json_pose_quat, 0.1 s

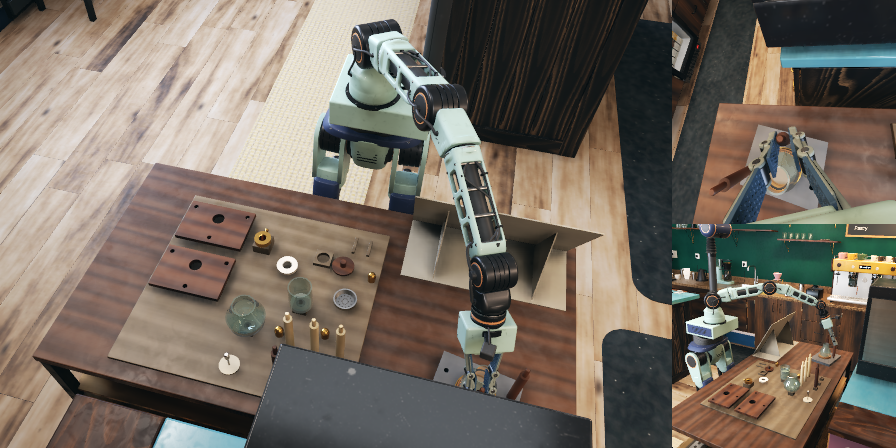R 750 372 951, 42 13 -90, 30 -95 0, 18. Base. Camera 1266 191 2060, -61 -14 -78, -24 97 1
{"arm": {"position": [0.750, 0.372, 0.951], "rotation": [0.034, -0.963, -0.147, -0.223], "gripper": 0.018}, "base": [0.000, 0.000, 0.000]}

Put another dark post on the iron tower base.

{"arm": {"position": [0.749, 0.371, 0.946], "gripper": 0.000}}
